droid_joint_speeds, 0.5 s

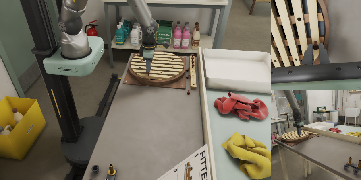R joints 22 29 21 128 -23 27 17, 433 -22 86, 0 0 -100, 0 -100 0, 13. Torso joints 550. Base. Camera 545 -972 703, -15 77 -62, 98 17 -2

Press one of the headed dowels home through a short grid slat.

[-0.08, 0.10, -0.09, 0.00, -0.07, -0.11, 0.06, 1.00, 0.000, 0.000, 0.000, 0.000]
